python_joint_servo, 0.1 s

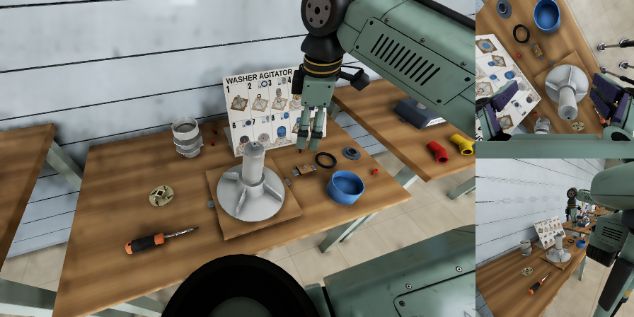R joints 81 111 -65 113 111 -104 -38, 612 -154 296, 7 -13 -99, -97 24 -10, 120. Torso joints 601. Base. Head 2 49. Camera 234 2 607, 66 2 -75, 3 -100 0
arm.servo_j([1.422, 1.945, -1.140, 1.970, 1.946, -1.810, -0.668])
arm.gripper.move(0.120)
torso.move(0.601)
base.move(0.000, 0.000, 0.000)
head.move(0.032, 0.850)

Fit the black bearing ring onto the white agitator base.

arm.servo_j([1.417, 1.947, -1.138, 1.957, 1.926, -1.815, -0.706])
